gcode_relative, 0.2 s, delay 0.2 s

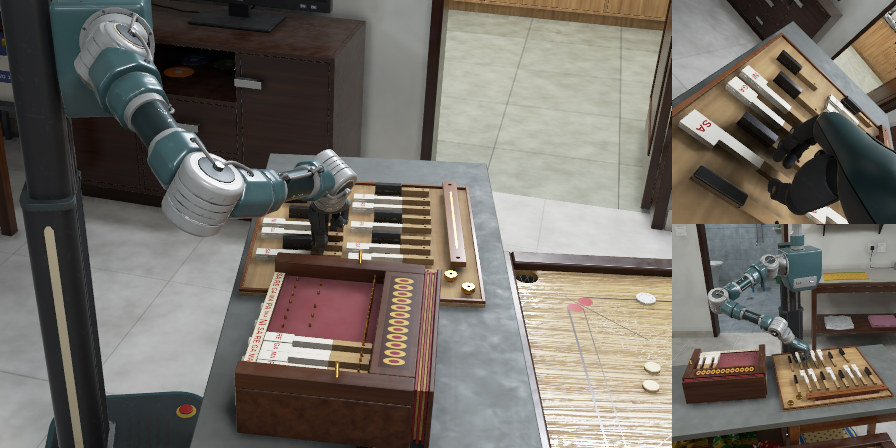R 415 -136 43, 0 -1 -100, 11 99 -1, 18, tips 15 30 124, 23 63 125, 6 63 125, -10 41 66, -21 39 60. Base. Camera 229 -1686 960, 12 86 -49, 99 -12 2

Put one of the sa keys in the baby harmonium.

G91 G1 X0.0 Y-0.4 Z-3.7 A0.1 B0.2 C0.0 S18.4
